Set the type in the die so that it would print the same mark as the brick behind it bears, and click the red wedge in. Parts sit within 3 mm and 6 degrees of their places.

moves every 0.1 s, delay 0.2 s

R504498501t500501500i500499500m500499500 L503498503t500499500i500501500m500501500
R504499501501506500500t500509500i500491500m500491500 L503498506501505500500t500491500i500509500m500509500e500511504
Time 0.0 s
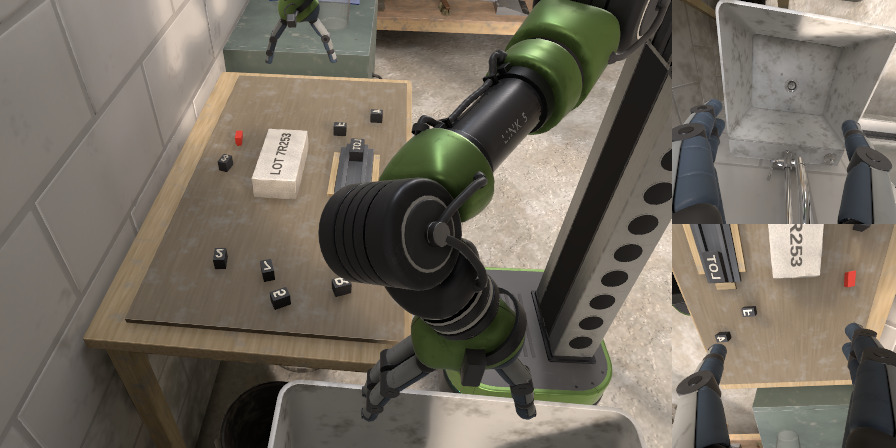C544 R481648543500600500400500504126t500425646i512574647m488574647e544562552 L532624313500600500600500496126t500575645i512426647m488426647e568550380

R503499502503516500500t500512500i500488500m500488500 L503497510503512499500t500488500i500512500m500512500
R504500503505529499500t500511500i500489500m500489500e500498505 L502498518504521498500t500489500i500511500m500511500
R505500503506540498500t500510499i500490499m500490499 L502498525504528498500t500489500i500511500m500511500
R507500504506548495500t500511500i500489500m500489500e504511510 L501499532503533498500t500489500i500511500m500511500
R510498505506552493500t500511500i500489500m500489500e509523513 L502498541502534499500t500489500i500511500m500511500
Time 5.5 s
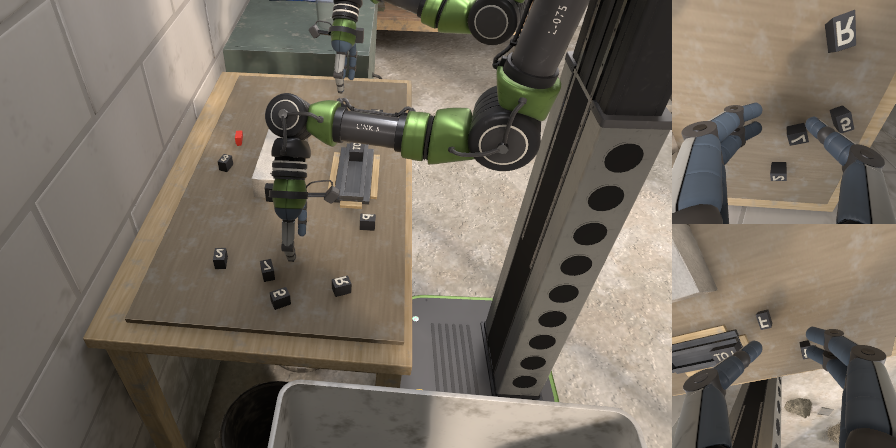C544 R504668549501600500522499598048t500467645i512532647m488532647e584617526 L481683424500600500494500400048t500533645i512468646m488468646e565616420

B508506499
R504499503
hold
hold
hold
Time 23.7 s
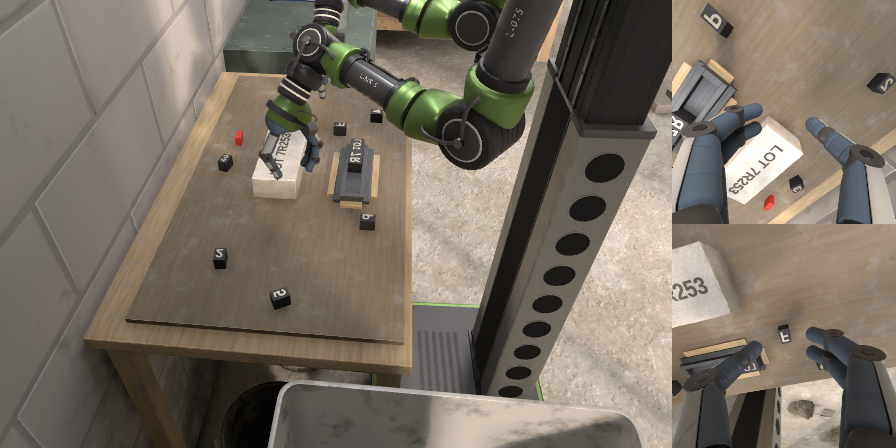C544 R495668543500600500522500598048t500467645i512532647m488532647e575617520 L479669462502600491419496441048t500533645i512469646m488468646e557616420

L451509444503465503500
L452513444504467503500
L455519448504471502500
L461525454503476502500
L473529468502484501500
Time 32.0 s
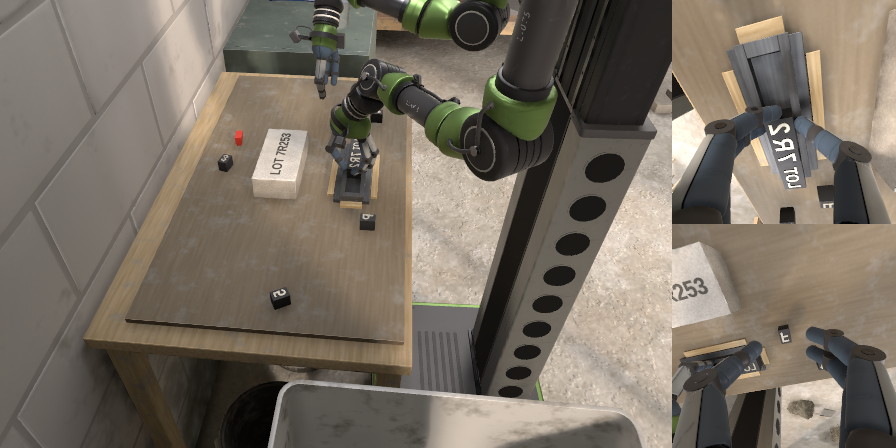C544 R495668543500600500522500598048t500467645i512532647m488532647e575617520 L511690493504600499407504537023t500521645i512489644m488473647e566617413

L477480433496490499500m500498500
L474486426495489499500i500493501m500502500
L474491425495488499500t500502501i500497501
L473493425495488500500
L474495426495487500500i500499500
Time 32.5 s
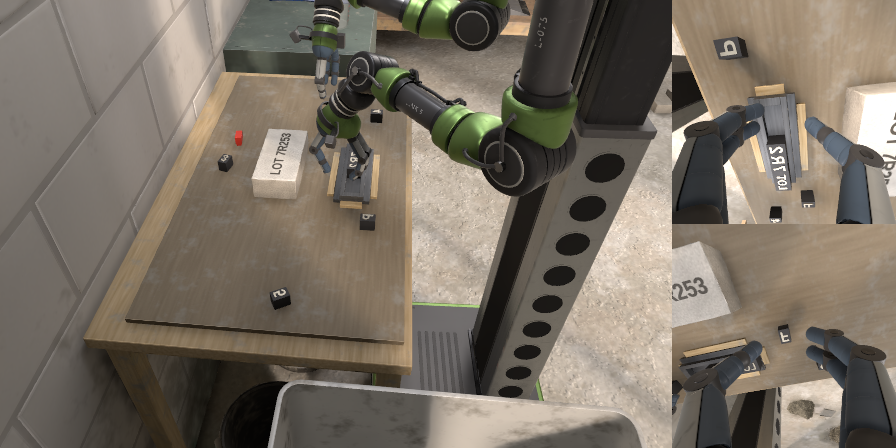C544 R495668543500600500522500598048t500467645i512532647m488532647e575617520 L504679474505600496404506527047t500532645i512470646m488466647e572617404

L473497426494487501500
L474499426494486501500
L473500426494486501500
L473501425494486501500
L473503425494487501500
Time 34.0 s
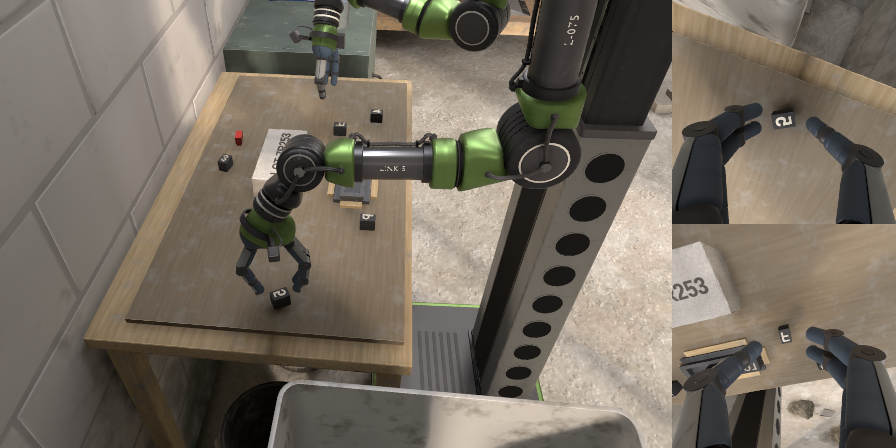C544 R495668543500600500522500598048t500467645i512532647m488532647e575617520 L478684401509598482402506483049t500534646i512468646m488467647e576617411

L500507501
L500514501500501500500t500495500i500504500m500504500
L500521501m500505500
L500522501t500491500i500508500m500509500
L500518500t500498499i500501500m500501500
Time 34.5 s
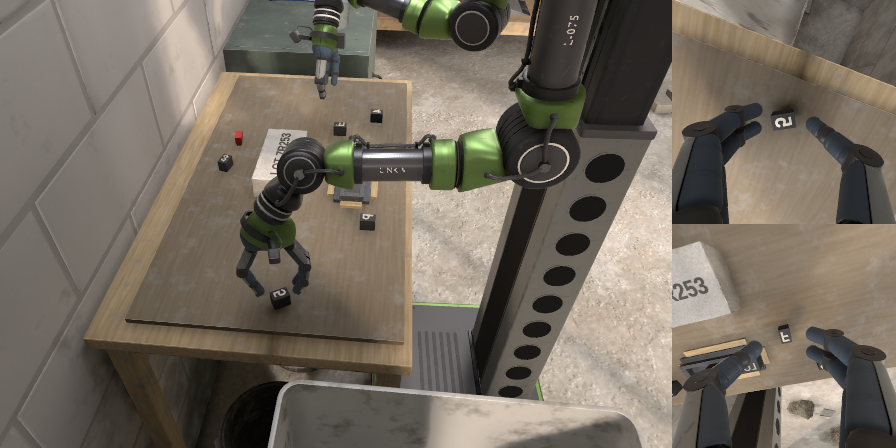C544 R495668543500600500522500598048t500467645i512532647m488532647e575617520 L478686401508598482402505483047t500533646i512469646m488468647e576617411

L501512500t500494498i500504499m500504499
Lt500494500i500505500m500505500
Lt500496500i500504500m500505500
Lt500497501i500504501m500504501
Lt500501500i500504500m500498500
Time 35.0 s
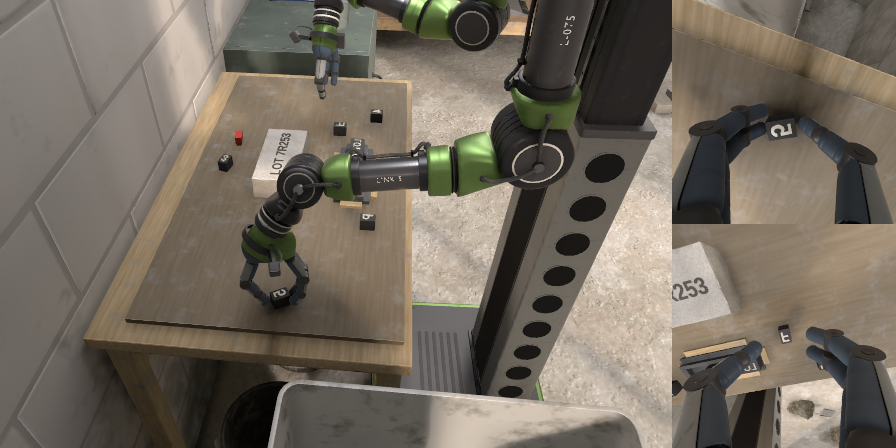C544 R495668543500600500522500598048t500467645i512532647m488532647e575617520 L478693401509598482401506484031t500524645i512476646m488475646e574617411

Li500505500
Li500505500
Lt500496499i500501499m500504499
Lt500492498i500503499m500508499
Lt500497500i500502500m500503500
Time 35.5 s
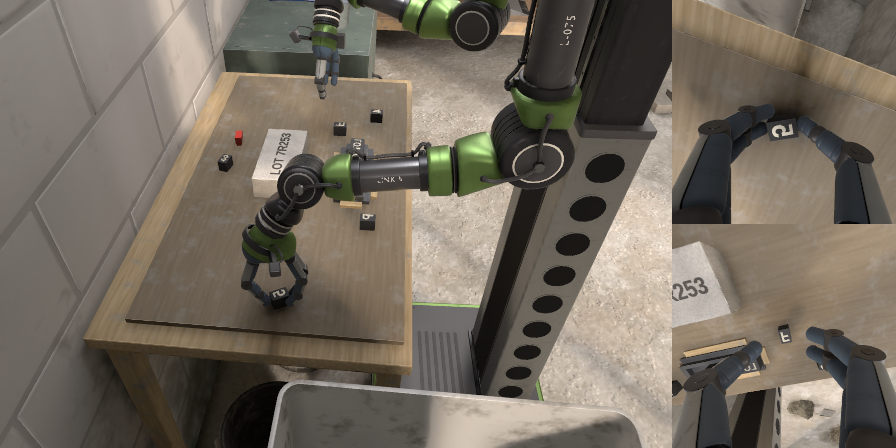C544 R495668543500600500522500598048t500467645i512532647m488532647e575617520 L478693401508598482401505484028t500523645i512482646m488475647e574617411

Li500501500
Lt500495498i500504499m500506498
Lt500490496i500507498m500509497
Lt500489496
Li500505498m500511497
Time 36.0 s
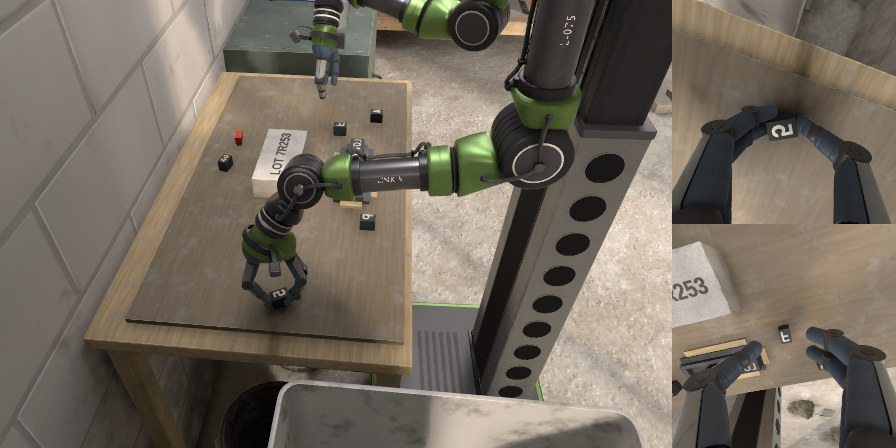C544 R495668543500600500522500598048t500467645i512532647m488532647e575617520 L478693401508598482401505484023t500521645i512485646m488477647e574617411

Li500503499m500512497
Lm500513497
hold
Lt500492498
hold
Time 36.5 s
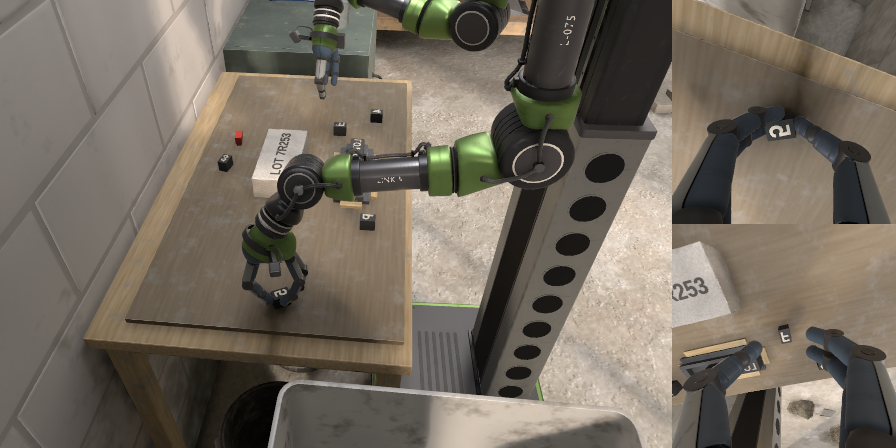C544 R495668543500600500522500598048t500467645i512532647m488532647e575617520 L478693401508598482401505484017t500518644i512492644m488476647e574617411

L501498500
L502488503
L505476510499501500500i500501500m500514496
L511469527499505499500
L519470545500510497500
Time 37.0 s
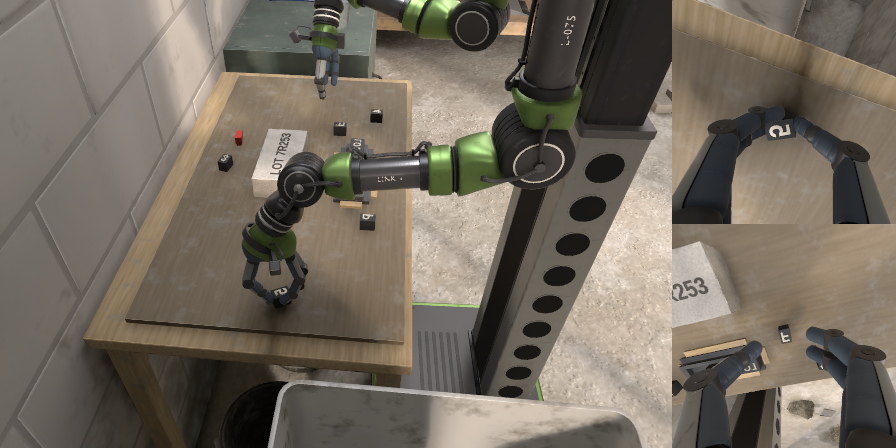C544 R495668543500600500522500598048t500467645i512532647m488532647e575617520 L478692402508598482401505484017t500518644i512492644m488475647e574617411

L524476560501514495500
L527482566501515494500
L527488568501515493500
L527492569502515493500
L527494569502514493500
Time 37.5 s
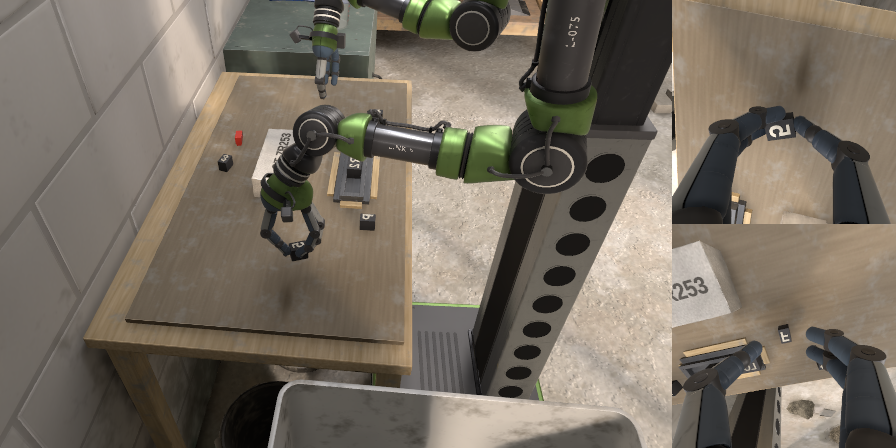C544 R495668543500600500522500598048t500467645i512532647m488532647e575617520 L486681423510597480401510500017t500518645i512493644m488475647e579616407

L527495570502514494500
L527497570502513494500
L528499570502512494500
L528500570502511494500
L528502570502510494500
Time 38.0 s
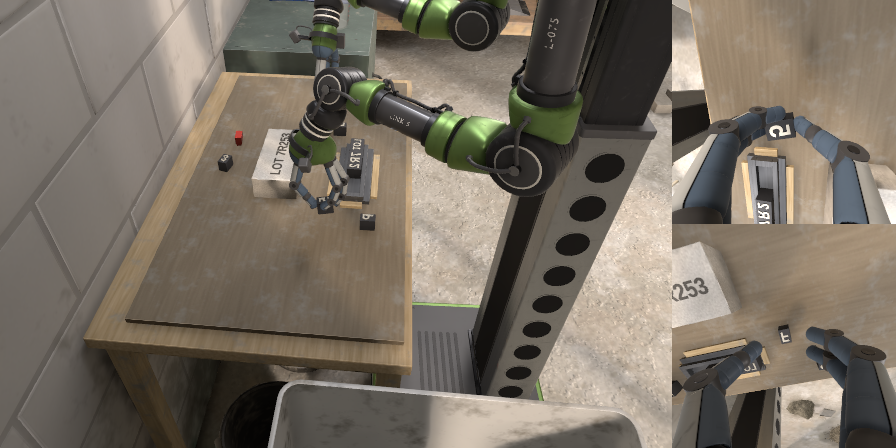C544 R495668543500600500522500598048t500467645i512532647m488532647e575617520 L497679453514597479404519521017t500518645i512493644m488475647e573617406

L527505567501509495500m500515495
L524509562501507496500
L518514545501505497500
L512519528502503498500
L506517512
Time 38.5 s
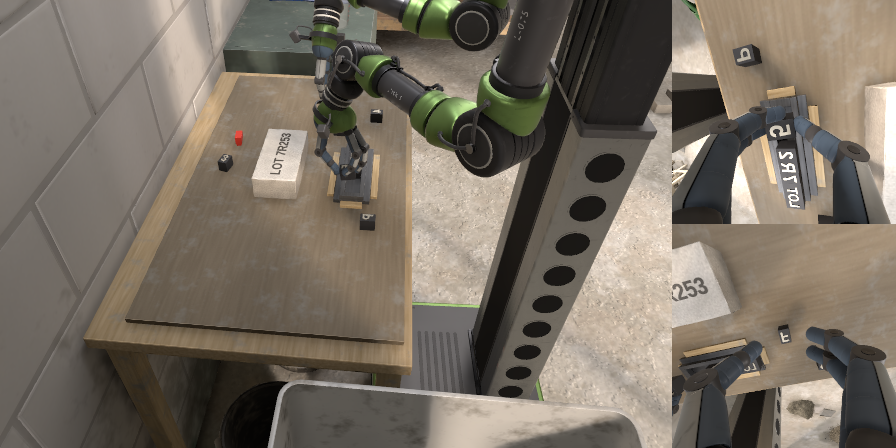C544 R495668543500600500522500598048t500467645i512532647m488532647e575617520 L507681481518596477409525534017t500518645i512493644m488476647e563617416

L503511504
L501504500
hold
L500500499
hold
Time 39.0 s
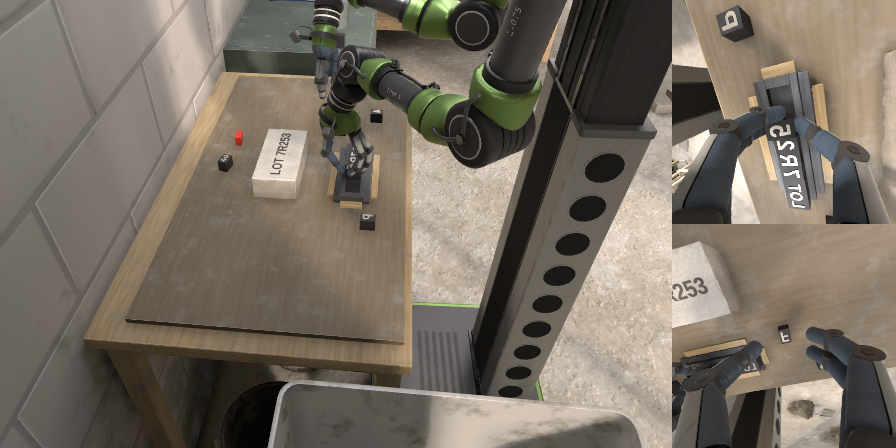C544 R495668543500600500522500598048t500467645i512532647m488532647e575617520 L509687486519596478410526536017t500518645i512493644m488476647e561616420

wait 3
L501500500
L501502501
L501504502
L501504502
L500503502500500501500
L500502501500500504500
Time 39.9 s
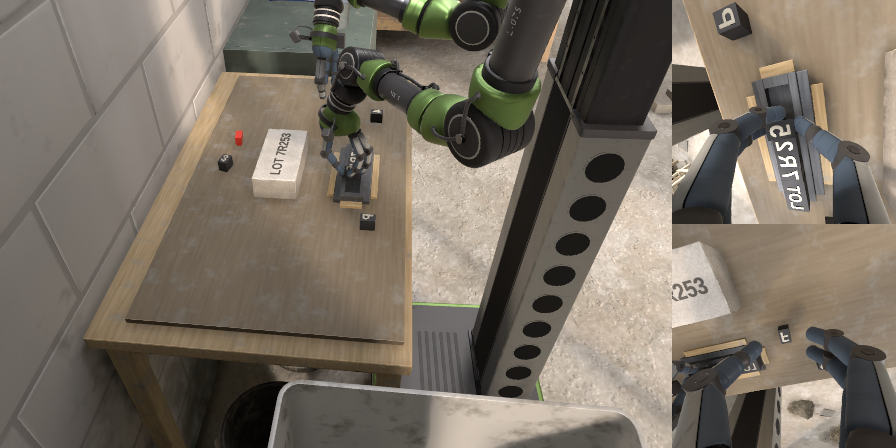C544 R495668543500600500522500598048t500467645i512532647m488532647e575617520 L509688487519596478410526536017t500518645i512493644m488476647e560616421

L501502501501500508500
L503503500501500512500
L504504501501500512500
L504504501501500511500
L503504501
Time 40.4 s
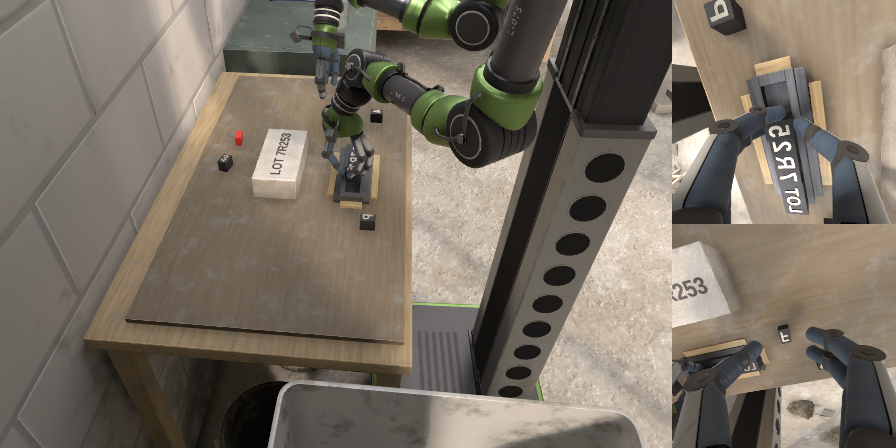C544 R495668543500600500522500598048t500467645i512532647m488532647e575617520 L509689487512597478409519536016t500517644i512493644m488475647e562616420

L502504500
Lt500494498m500517495
hold
hold
R490498492500502500500 L501500500t500497499m500508498
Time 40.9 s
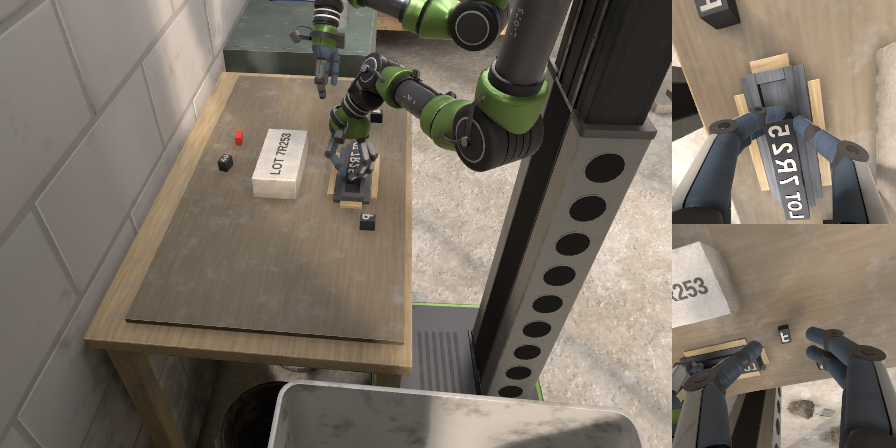C544 R495668543500600500522500598048t500467645i512532647m488532647e575617520 L510691488503598479407510536016t500517644i512493644m488475647e563617418

R476497483499503500500 L501499500t500499500m500500501
R458496471499505500500 Lt500501500i500498500m500498500
R446497463499505500500 L500497499t500503500i500497500m500498500
R439498458500507501500 L500485498500499501500t500504500i500495500m500497499
R437500455500508501500 L499471494500497502500t500509500i500485501m500493499
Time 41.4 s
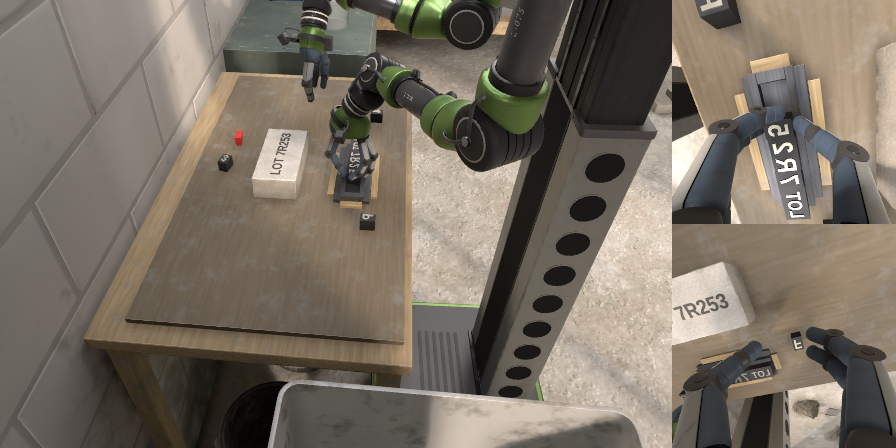C544 R486667537501600500526500597048t500467645i512532647m488532647e571617521 L510691488503598479407510536019t500518644i512492644m488472648e563617418

R437503455500509501500 L495459479502492503500t500512500i500480502m500490499
R437505455500510501500 L489455460503486503500t500510501i500482503m500494500
R438510455500512501500 L482460442505479504500t500507501i500489502m500499500
R439515456500513501500 L478469432505475504500m500504500
R445524460500514501500 L477479426505472504500i500497500
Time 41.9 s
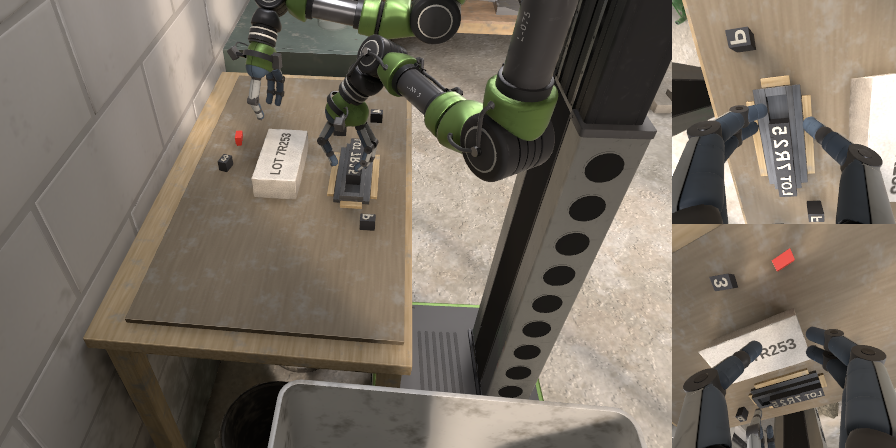C544 R459668518501600500537500593048t500467645i512532647m488532647e553615524 L507677480501598482404506526046t500531645i512472646m488464647e566617412

R453530467500513502500 L476485425505470504500
R469534479500510501500 L476490424504469504500
R484531489500507501500 L476493425504468504500
R495523497 L477496425504469504500
R500513500 L477498427504469504500
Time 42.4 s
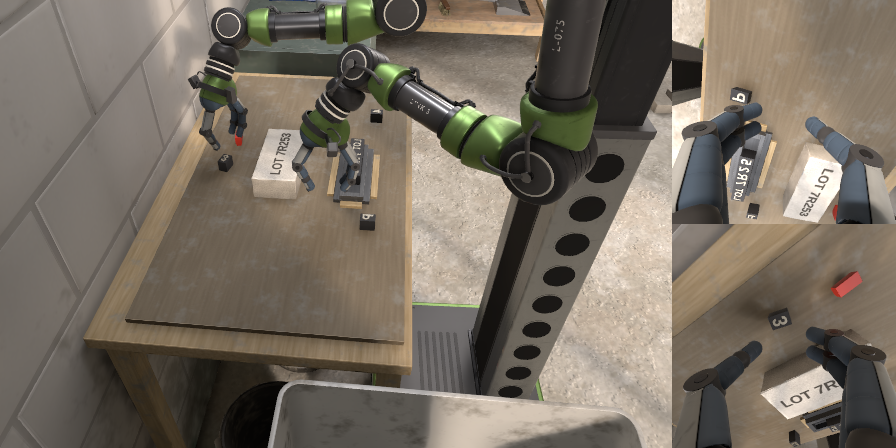C544 R439680503501600500553499585048t500467645i512532647m488532647e534609521 L497669449502600491401501484048t500533646i512468646m488467647e577616401

R501505500 L478500430504472503500
R501502500 L480502436503476502500
L484503448502482501500
L488503462502488501500
L493502478
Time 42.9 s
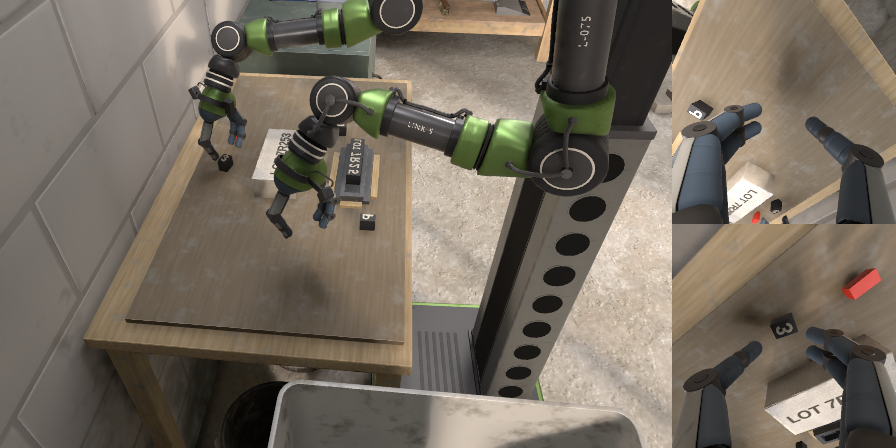C544 R438685503500600500555500583048t500467645i512532647m488532647e531608520 L488669420501600499416500446048t500533646i512468646m488468647e585615405

hold
hold
hold
L501500500500499500500
hold
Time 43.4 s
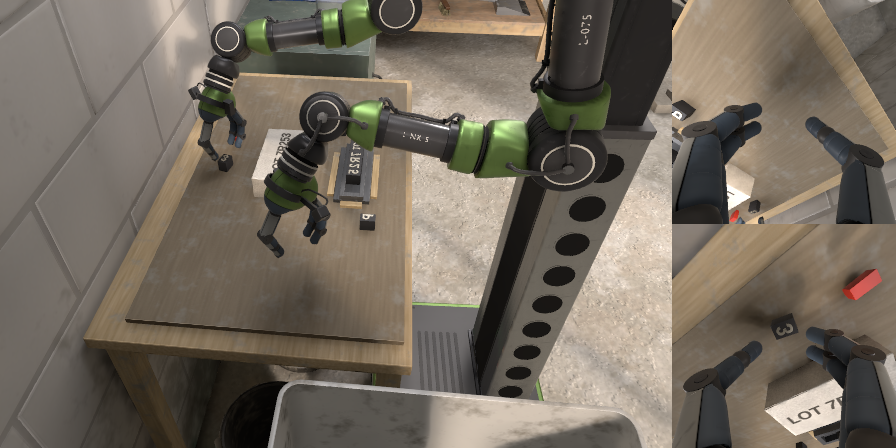C544 R438685503500600500555500583048t500467645i512532647m488532647e531608520 L486669412500600500420500440048t500533646i512468646m488467647e585615408

L501499500
hold
R501500500
R501506500
R501513501500499501500t500504500i500496500m500496500
R500520501t500505500i500495500m500495500
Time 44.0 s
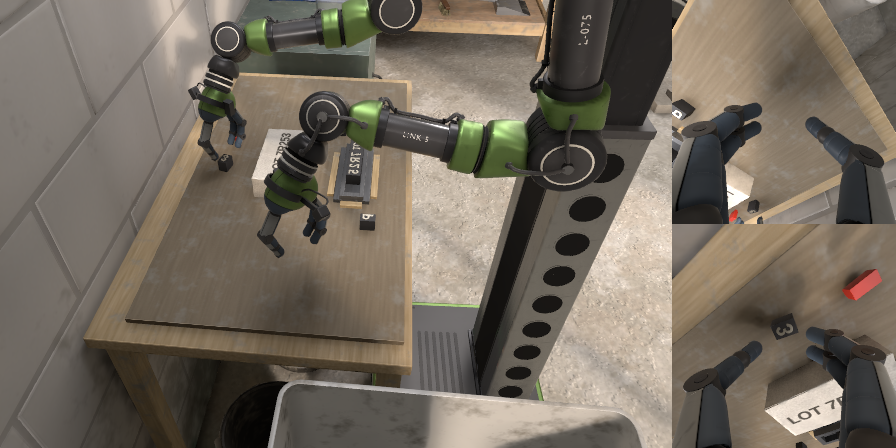C544 R438685503500600500555500583048t500467645i512532647m488532647e531608520 L486669412500600500421500439048t500533646i512468646m488468647e585615408

R500522501t500501500i500499500m500499500
R500517500t500505499i500496499m500496499
R501511500t500505500i500495500m500495500
R501505500t500507500i500490500m500490500
Rt500503500i500497500m500497500
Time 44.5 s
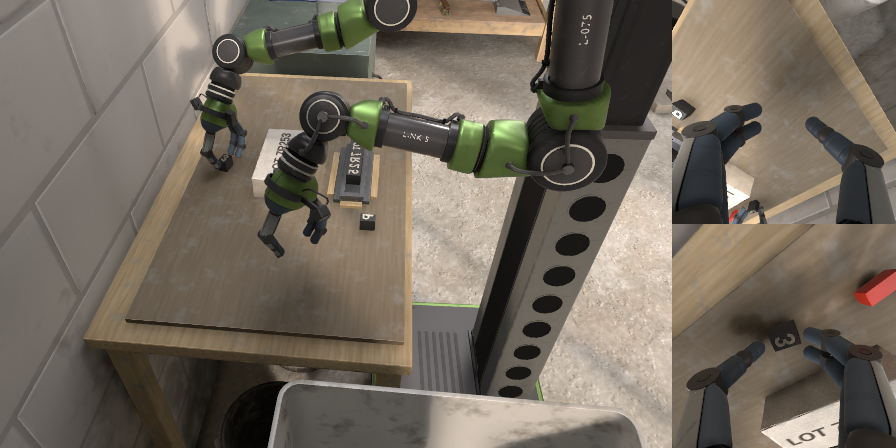C544 R437692503500600500554500584041t500470645i512529646m488529646e528607520 L486669412500600500421500439048t500533646i512468646m488467647e585615408

Rt500502500m500498500
Ri500499500m500499500
Rt500505499i500495499m500495499
Rt500510497i500491498m500492498
Rt500511496i500491497m500492497
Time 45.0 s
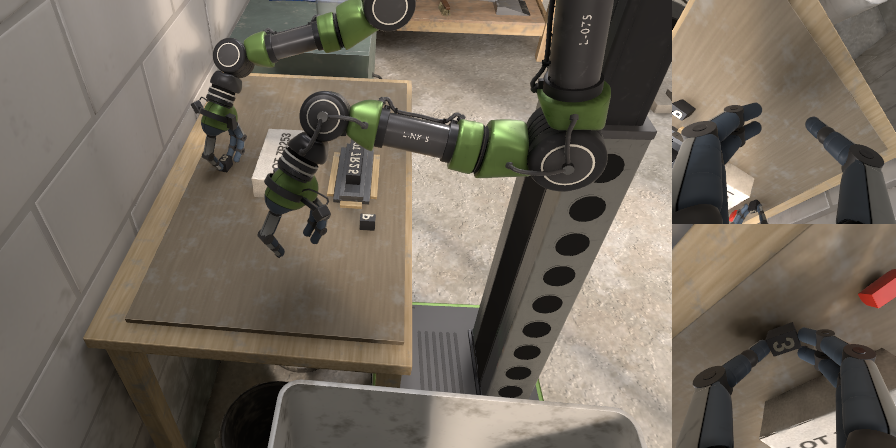C544 R437694503500600500554500584029t500476645i512523646m488522646e528606520 L486669412500600500421500439048t500533646i512468646m488468647e585615408

Ri500490497m500493498
Ri500489497
Rt500508498i500488497m500498500
hold
hold
R501490500500494500500
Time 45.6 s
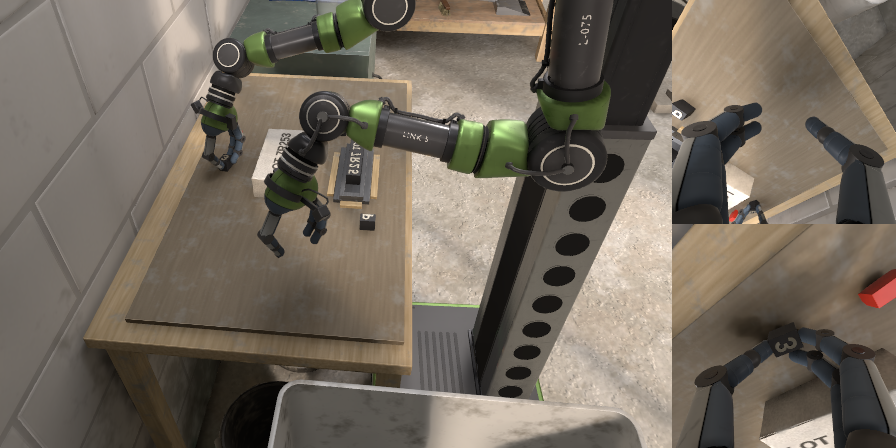C544 R437694503500600500554500584020t500480644i512523646m488512644e528606520 L486669412500600500421500439048t500533646i512468646m488467647e585615408

R502481499501485501500i500486496
R504474498504468502500
R507474497507453504500
R510477497509442505500
R511481496510438506500 L501500500
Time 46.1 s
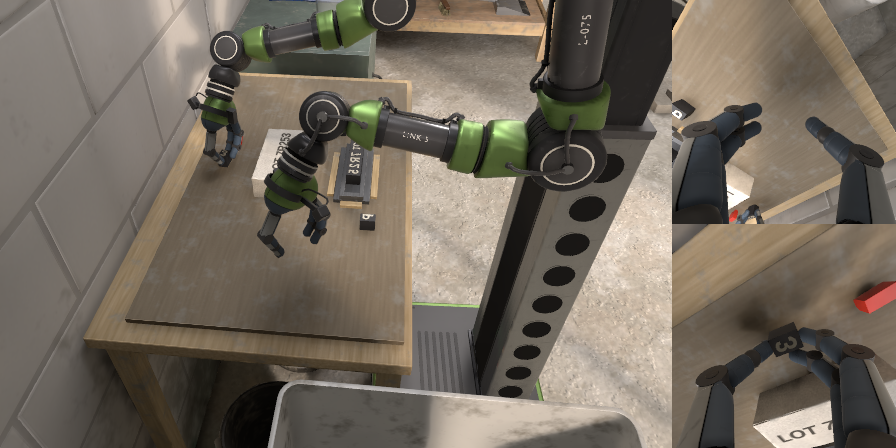C544 R438689503498600502541499591020t500481644i512523647m488512644e528607520 L486669412500600500421500439048t500533646i512468646m488468647e585615408

R513484496510437506500
R513486495509437506500
R515489496509438506500
R516491496508438506500
R516493495508439506500
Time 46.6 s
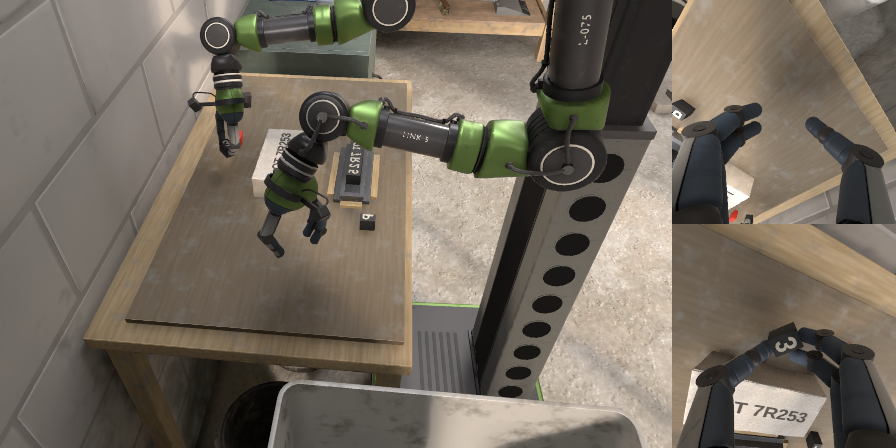C544 R442681502484598508455485588020t500480644i512523647m488512644e528606518 L486669412500600500421500439048t500533646i512468646m488467647e585615408

R515494495508439505500
R515495494508440505500
R515496494508440505500
R515495493508440504500
R516494493509440502500
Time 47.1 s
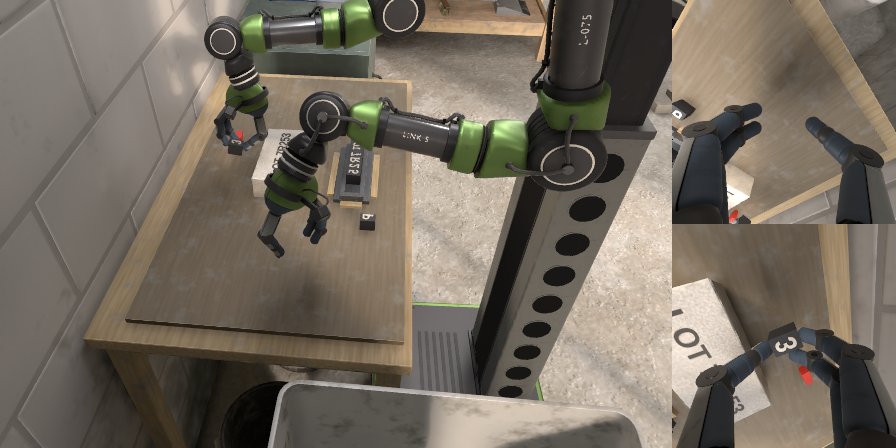C544 R448678500471596498406471517020t500480644i512523647m488512644e532608516 L486669412500600500421500439048t500533646i512468646m488467647e585615408

R520493492510440499500
R524491493511440496500
R528489493511441493500
R531487493511442490500
R535487491511442489500
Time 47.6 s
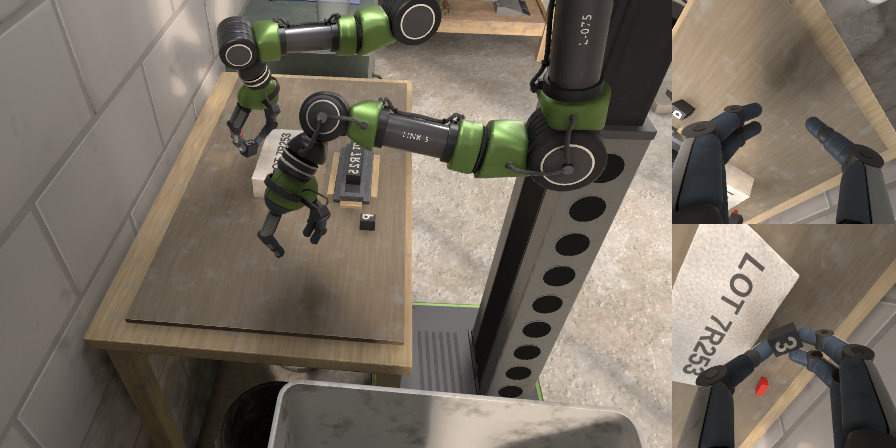C544 R455676496476596486429473435020t500480644i512523647m488512644e540611513 L486669412500600500421500439048t500533646i512468646m488468647e585615408

R537487490511442488500
R540490487509441488500
R544494486507441488500
R549498483503442490500
R555502481500443492500
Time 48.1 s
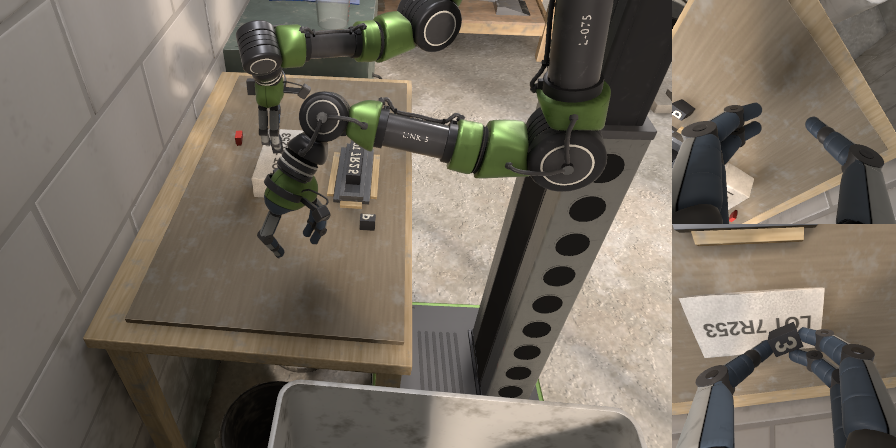C544 R470671493503600492504492400020t500480644i512523647m488512644e549614512 L486669412500600500421500439048t500533646i512468646m488467647e585615408

R561507480496447494500
R565512480493452494500
R563521481491459495500
R555528483491467495500
R538533488493478497500
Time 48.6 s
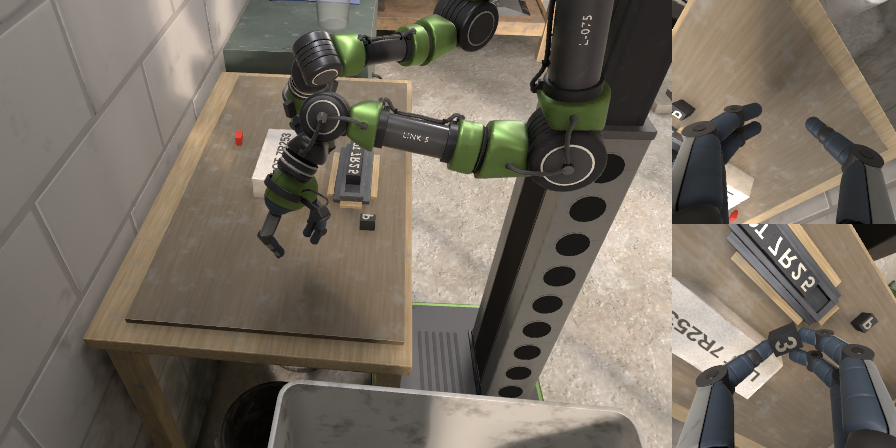C544 R494673485517599502575488435020t500480644i512523647m488512644e570617520 L486669412500600500421500439048t500533646i512468646m488467647e585615408

R521533494496489498500
R508524498498496499500
R502514499
hold
R501502500
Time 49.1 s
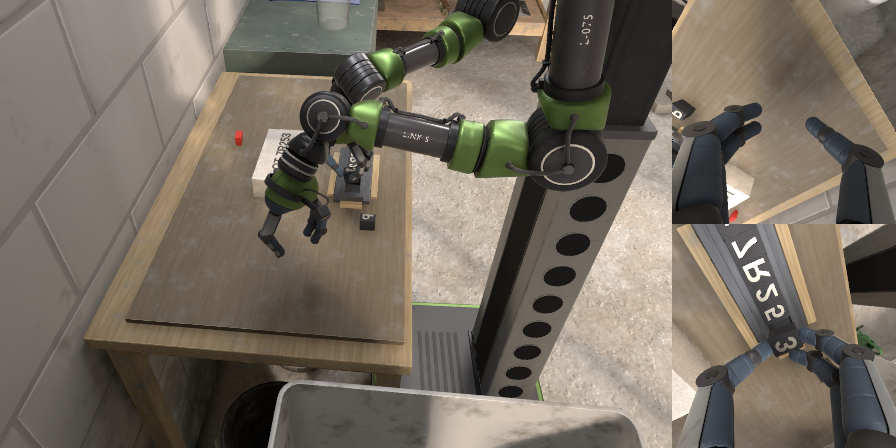C544 R509685481521598500591480463020t500480644i512523647m488512644e580616528 L486669412500600500421500439048t500533646i512468646m488468647e584615408

hold
hold
Rt500507498i500485495m500499500
hold
hold
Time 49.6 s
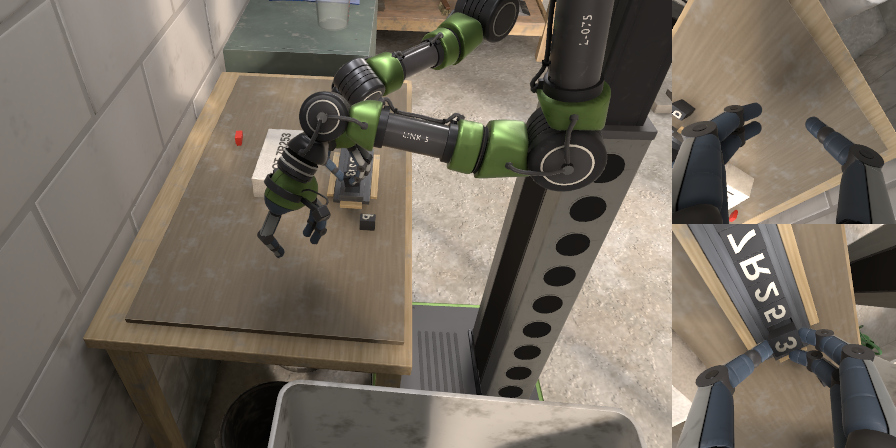C544 R509687481521598499591480463020t500480644i512523647m488512644e579616528 L486669412500600500421500439048t500533646i512468646m488467647e584615408

R501499501
R502501503
R502502505
R502504505
R502504505500501501500
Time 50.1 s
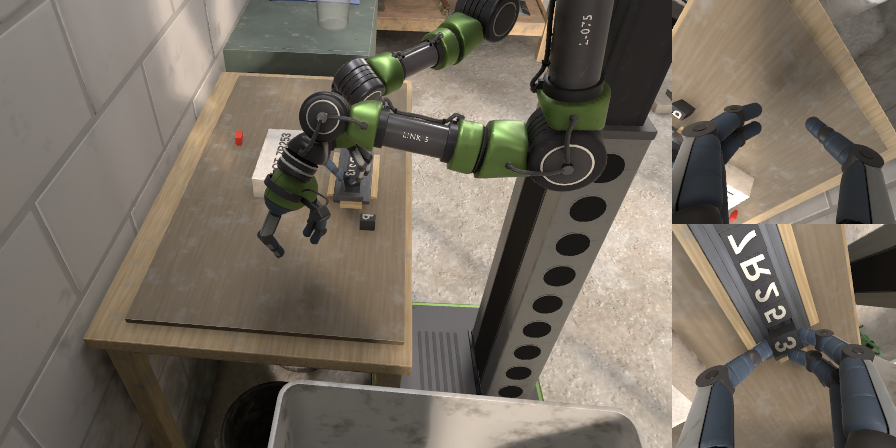C544 R509687481521598499591480463020t500480644i512523647m488511644e580616528 L486669412500600500421500439048t500533646i512468646m488468647e584615408

R501503504501501503500
R501502503501500506500
R502502501501500510500
R504503501501500512500
R504504502501500511500
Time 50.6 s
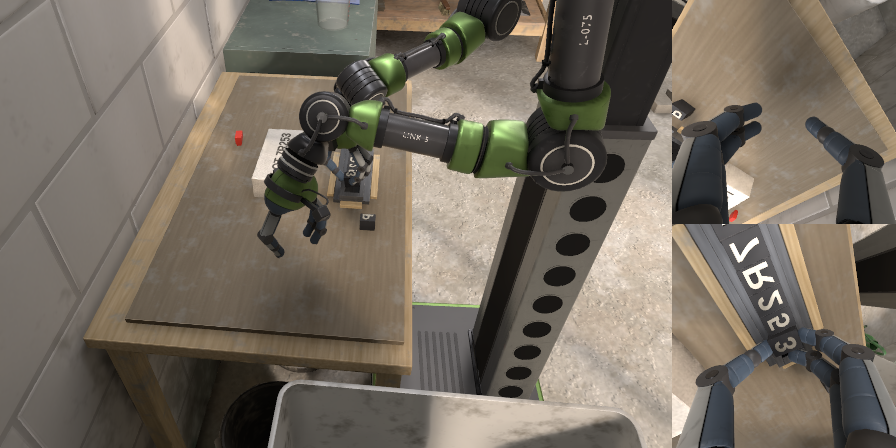C544 R509689483519598500591483462020t500480644i512523647m488511644e581616529 L486669412500600500421500439048t500533646i512468646m488467647e584615408

R504505503501500509500
R503504503
R502504503
hold
hold
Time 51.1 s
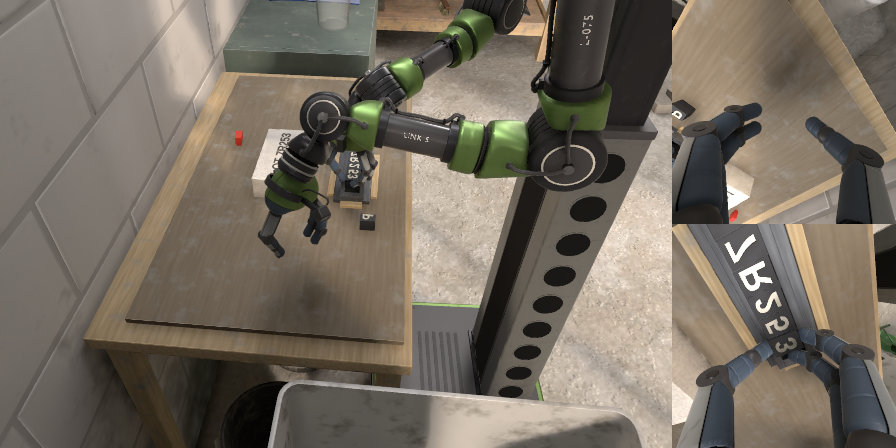C544 R510691483505600501592496462020t500480644i512523647m488511644e585615534 L486669412500600500421500439048t500533646i512468646m488467647e584615408

hold
R501500501t500506499i500487496
R501499500500500500500t500502500i500495499
Rt500499500i500501500m500501500
R500498500t500498500i500502500m500502500
R499487501t500497499i500503499m500504500
R495476504500502501500t500496500i500504500m500505501
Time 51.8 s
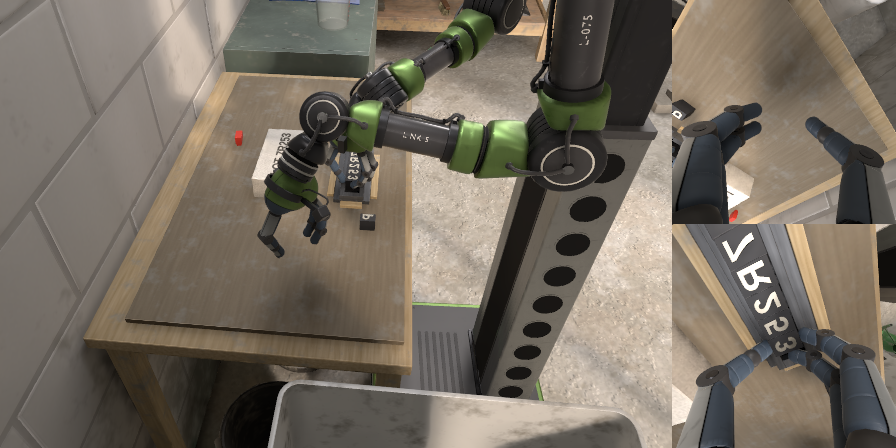C544 R510691483504600500592496462022t500479645i512524647m488512644e584615534 L486669412500600500421500439048t500533646i512468646m488467647e584615408

R480470514500512502500t500490501i500509500m500515502
R464473526501524502500t500491501i500507500m500516502
R450479536501535502500i500503500
R444486540502540501500t500497500m500508501
R442491542501542501500t500498500
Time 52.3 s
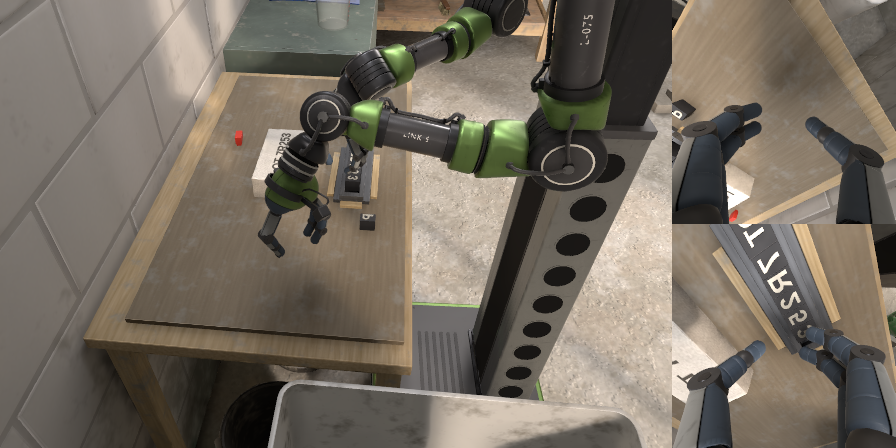C544 R502682488503600500585498447043t500470645i512533647m488526646e584616532 L486669412500600500421500439048t500533646i512468646m488467647e584615408

R442494542501542500500
R442495542501541501500
R442497543502540501500
R442498543502538501500
R442499543501536500500
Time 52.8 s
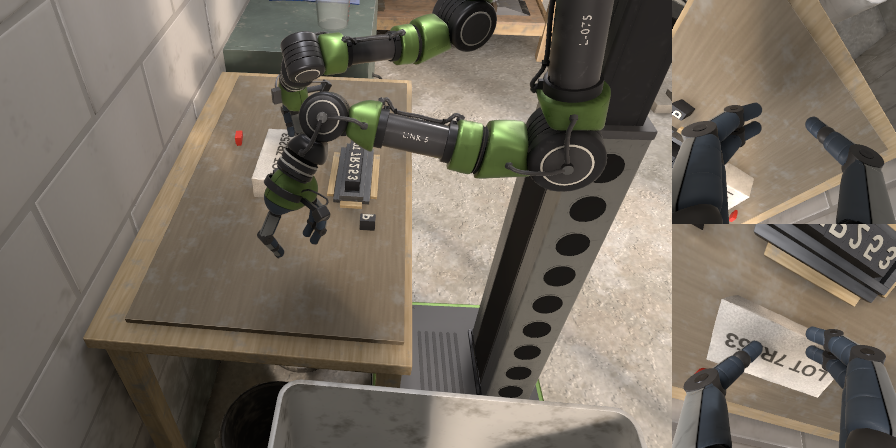C544 R477678505502600499539498408047t500467645i512532647m488532646e567617519 L485669412500600500421500439048t500533646i512468646m488468647e584615408

R442501542501532500500
R443502541501528501500
R447505539501523501500
R453507535501518502500
R466511526500511501500
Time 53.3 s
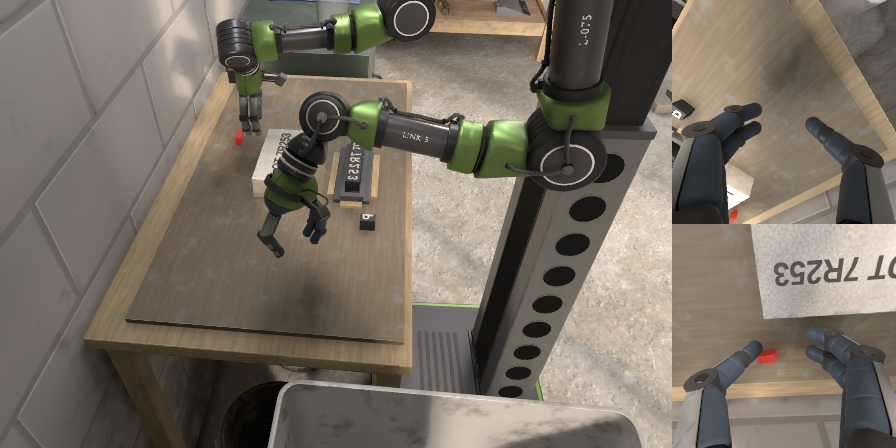C544 R451679523501600500491500400047t500467645i512532647m488532646e537610516 L485669412500600500421500439048t500533646i512468646m488467647e585615408

R480514516500505501500
R492513507
R498509502
hold
R501501500
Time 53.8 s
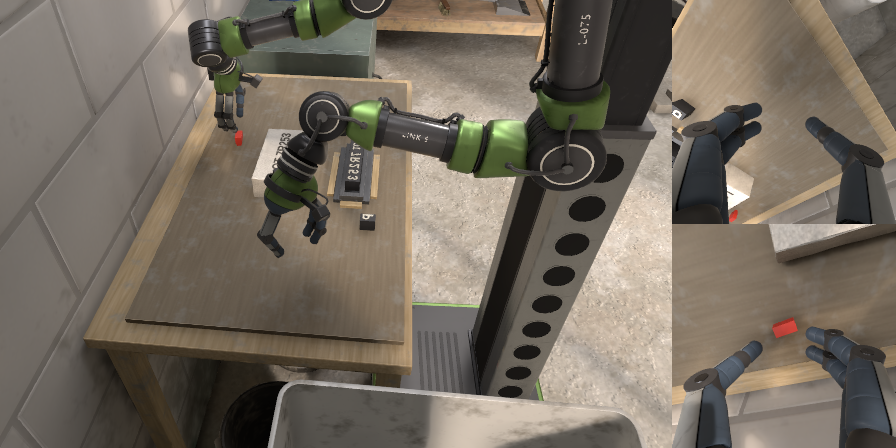C544 R439684531501600500478500402047t500467645i512532647m488532646e517600519 L485669412500600500421500439048t500533646i512468646m488467647e585615408

hold
hold
hold
R501506500
R501513499t500504500i500496500m500496500
R501520499t500503500i500498500m500498500
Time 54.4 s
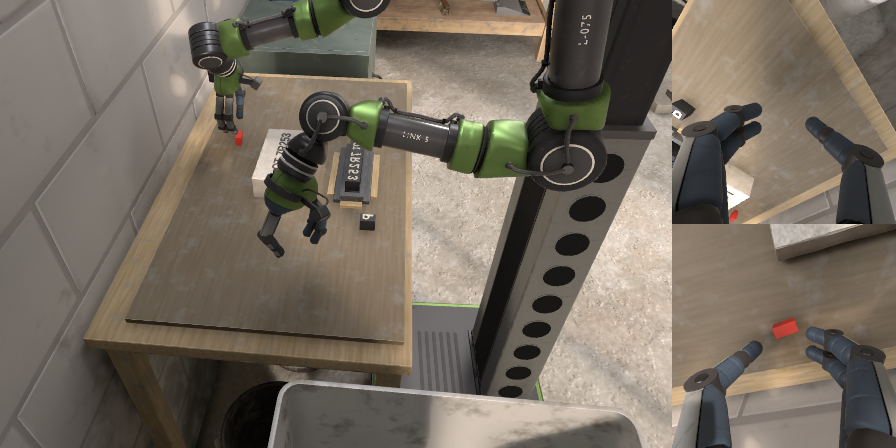C544 R439685531500600500478500402047t500467645i512532647m488532646e516599519 L486669412500600500421500439048t500533646i512468646m488467647e585615408

R501521500t500506499i500495499m500495499
R501517500t500506500i500493500m500494500
R501511500t500501500i500499500m500499500
Rt500505499i500496499m500496499
R501500500501500501500t500504500i500495500m500496500
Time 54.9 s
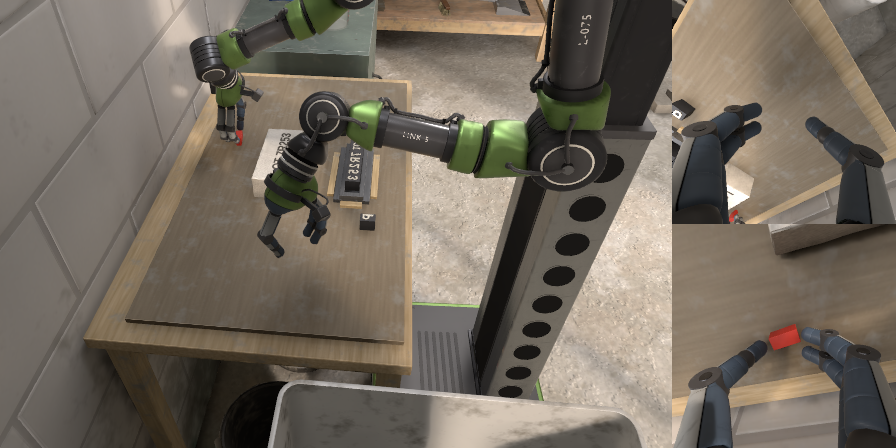C544 R439693531500600500478500402035t500474645i512526646m488526646e511595518 L486669412500600500421500439048t500533646i512468646m488467647e585615408

Ri500496500
Rt500503501i500493501m500493501
Rt500499500i500501500m500496500
Rm500496500
Rt500502500i500497499m500499500
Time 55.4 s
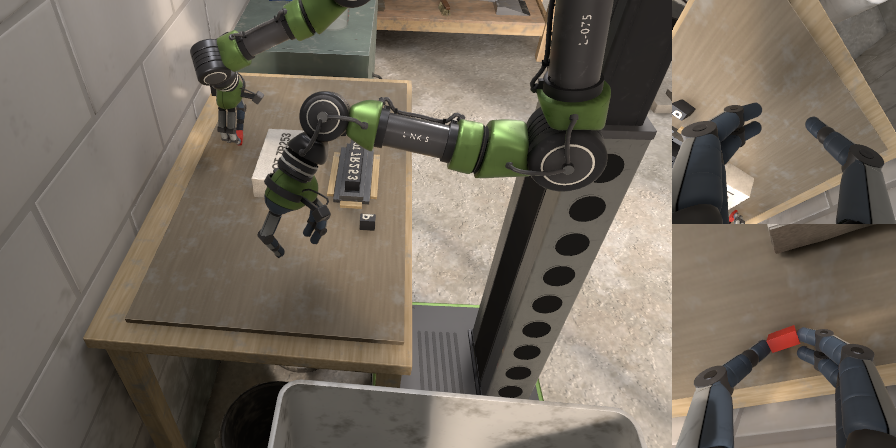C544 R439694531500600501478500402027t500477645i512522647m488520647e510594518 L486669412500600500421500439048t500533646i512468646m488468647e585615408

Rt500507499i500493499m500496499
Rt500512497i500489498m500494498
Rt500512496i500489497m500493497
Rt500511496i500487496m500494498
Ri500486496
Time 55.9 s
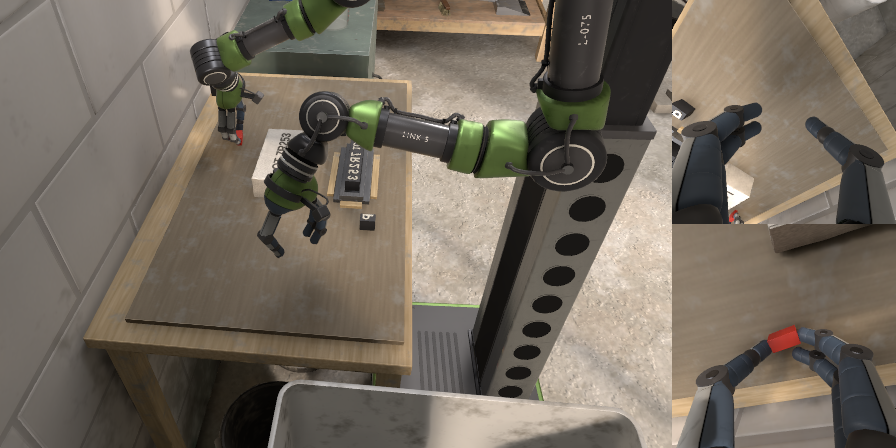C544 R439694531500600501478500402022t500480645i512523647m488515645e510594518 L486669412500600500421500439048t500533646i512468646m488468647e585615408

Rt500509497
hold
hold
R501491500
R502482499501499501500
R508468494501496500500
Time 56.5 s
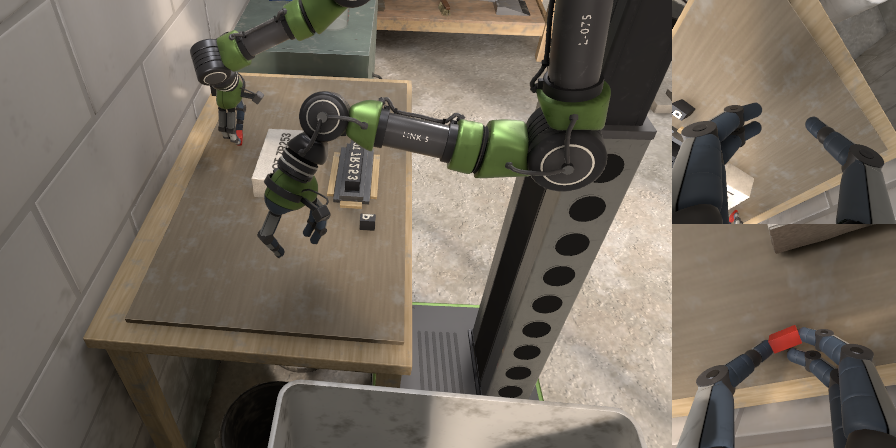C544 R439694531500600501478500402019t500481644i512523647m488510644e510594518 L486669412500600500421500439048t500533646i512468646m488468647e585615408

R518460486501493498500
R531458476500488496500
R542462467499484495500
R550471460498480495500
R554477456498476495500
